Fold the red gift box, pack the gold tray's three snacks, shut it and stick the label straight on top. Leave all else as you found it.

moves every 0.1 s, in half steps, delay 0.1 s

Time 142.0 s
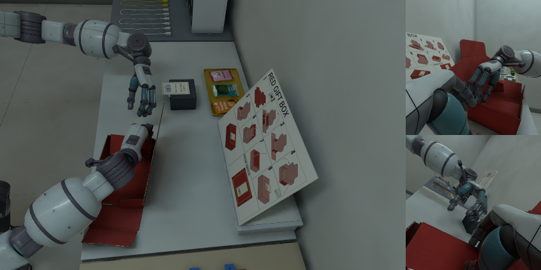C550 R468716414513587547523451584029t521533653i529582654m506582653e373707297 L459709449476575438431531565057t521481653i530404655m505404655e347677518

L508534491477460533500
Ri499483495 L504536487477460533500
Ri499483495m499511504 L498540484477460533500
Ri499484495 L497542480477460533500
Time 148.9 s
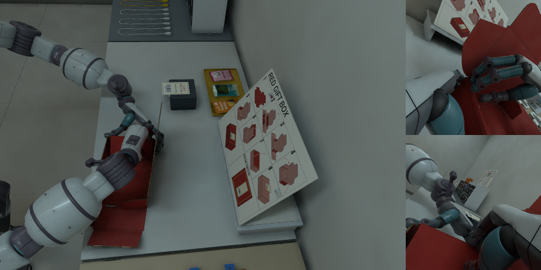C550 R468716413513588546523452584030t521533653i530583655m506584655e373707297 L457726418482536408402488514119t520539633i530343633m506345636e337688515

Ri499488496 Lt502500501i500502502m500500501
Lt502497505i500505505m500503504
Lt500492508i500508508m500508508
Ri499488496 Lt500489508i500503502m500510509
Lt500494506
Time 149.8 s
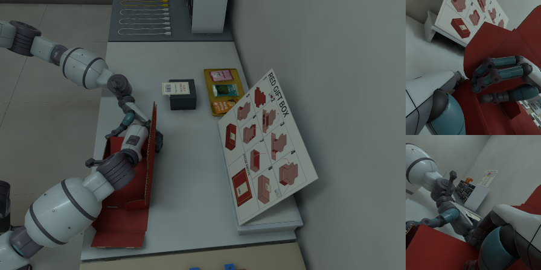C550 R468716413513588546523452584031t521533653i530583654m506584654e373707297 L458726418483536408402488514119t521533640i529349638m506349641e337688515

Lt500496503i500505503
Ri499489497
Rm499509503 Lt500496502m500503501
Ri499490497
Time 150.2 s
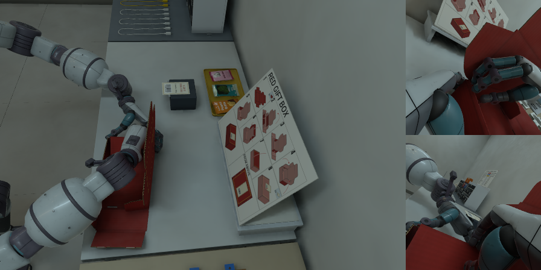C550 R468716413513588546523452585031t521533653i530583654m506584654e373707297 L458726419482536408402488514119t521532641i529351640m506350641e337688515

Lt500495502i500504502m500504501
Lt501494503i500505503m500504502
Rm500508503 Lt501493503i500506503m500505502
R501518499 Lt501493504i500507504m500506503
R500520497
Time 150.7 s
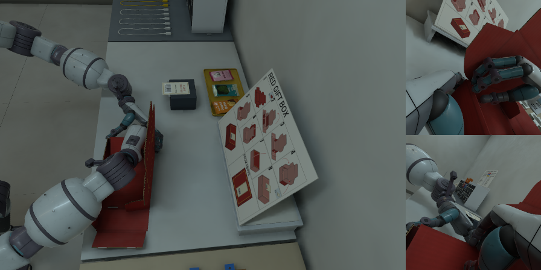C550 R468716413513588546523452585031t521533653i530583654m506584654e373707296 L458726419482536408402488514119t521529642i529352641m506351642e338688515

R499524496i499491497
R499526496
R499528496i499490498 Lt500493503i500506503
R500530497 Lt500492503i500507503
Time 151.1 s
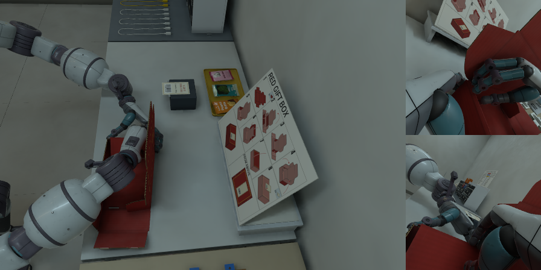C550 R468716412514587547523451584033t521533653i529585654m505586655e372708296 L458726419482536408402488514119t521529643i529353641m506352643e338688515

R500534497i500488498m500504503 Lt501491504
R501536499i500487497 Lt501491504i500508504
Ri500486497m500502502 Lt501491504i500508504m500506502
Ri500485496m500501501 Lt501490504i500509504
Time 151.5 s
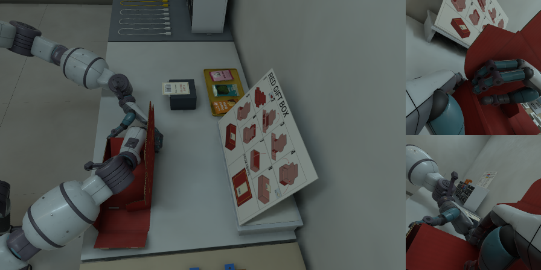C550 R468717412514587548523450584034t521532653i530587655m506588656e371708296 L458726419482536408402488515119t520527644i529353642m506352643e338688515

Rm500501501 Lt501490504
Ri500484497m500500501
Ri499484497m500500501 Lt502489504i500511505m500508503
Rm500500501 Lt502488504i500512505m500508503
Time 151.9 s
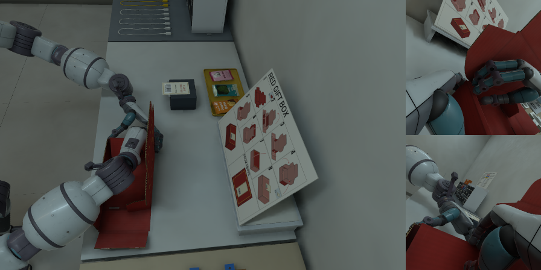C550 R468717412514586548523450583034t521532653i530586655m506587656e371708296 L458726419482536408402488515119t520524645i529354642m506352643e338688515

Ri499484496m500499500 Lt502487504m500509503
Lt502488504i500512505
Ri500484496m500499500 Lt502488504i500512505
R501536499i500484496 Lt502487504i500514506m500509503
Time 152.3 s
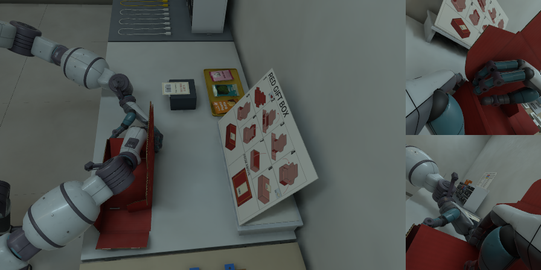C550 R468716412514586549522449583032t521532653i530585655m506585655e371708296 L458726419482536408402488515119t520518647i529356643m506354644e338688515

Rm500499500 Lt502487503i500515506m500510503
Ri499484496 Lt502487503i500515506m500510503
Lt502488503i500516506m500510504
Rm499500500 Lt503488503i500516506m500510504
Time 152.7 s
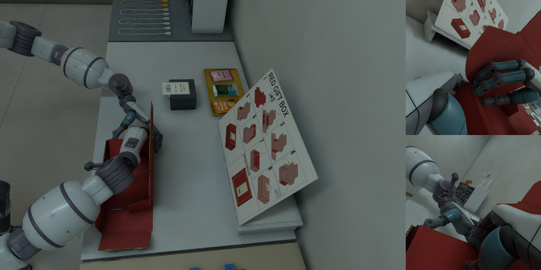C550 R467716412513586549522450583031t521532653i530583654m506584655e371708296 L458726419482536408402488514119t519511649i529358645m506357645e338688515

Ri499485497 Lt504490503
R504532499m499501500 L496506493t502498501i500508503m500504500
R506528497 L498506493t503517496i500494495m500495494
R507524498 L500506494t503534483i500484488m500489490
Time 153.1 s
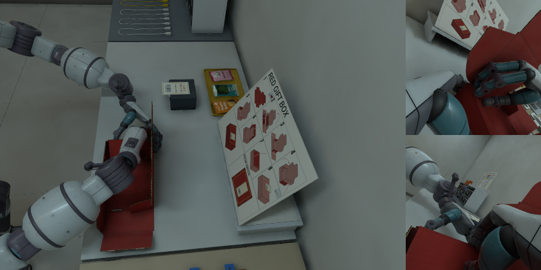C550 R467716412513586549522450584030t521532653i530583654m506583654e371708296 L458726419482536408402488514119t520507651i529360646m506358647e338688515

R507520498 L500504500t508536479m500483487
R506520497i499487497 L503498531t499522483i500486489m500486490e495486514
L503492566t497511489
L500484586t496502496i500497497m500498498
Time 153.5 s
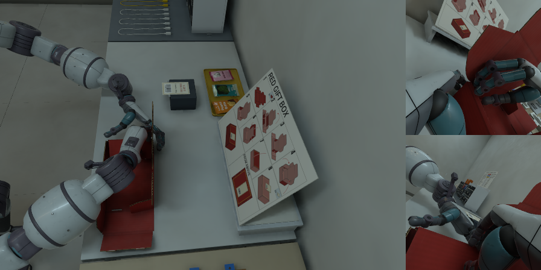C550 R467716412513587547522451584030t521532653i530582655m505583654e372707296 L458725423482536408402488514119t524544632i529342632m506340632e336686517

Ri499489497 L496480585
Rm500502501 L494474584
Ri499490498m501502501 L494472578e481470531
L498480551
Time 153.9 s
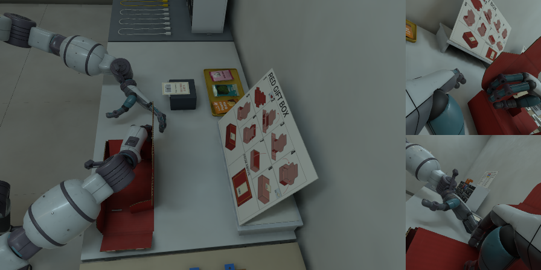C550 R467716412513587547523451584030t521532653i530581654m505583654e372707296 L457721440483536408402488514119t522545630i530340630m506340631e332683522

Ri499491498 L500494520
hold
Ri498492497
hold
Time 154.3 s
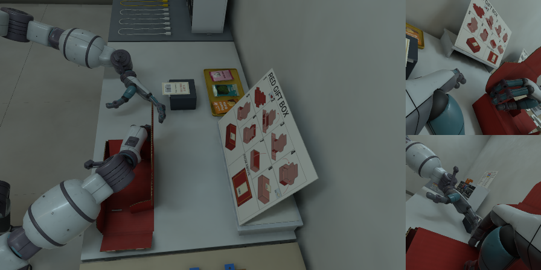C550 R467716412513587547523451584030t521532653i530581655m506584655e372707296 L456718446482536408402488514119t522545630i530340630m506340631e330680525

Ri499493497 Lt500498502i500502503m500501501
Lt501491509i500511512m500506507
Ri499493498m500501501 Lt502482516i500518517m500510512
Lt501476518i500525518m500521517
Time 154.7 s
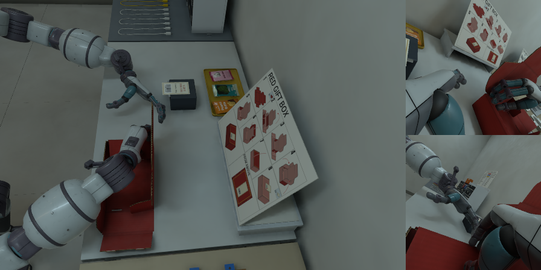C550 R468716412513587547523451584031t521532653i529582654m506584654e372707296 L456718446482536408402488514119t522540635i529346638m506343635e330680525

Lt500478513i500521512m500523516
Ri499493499 Lt501486506
Rm500500501 Lt499493502m500510505
Ri500494499
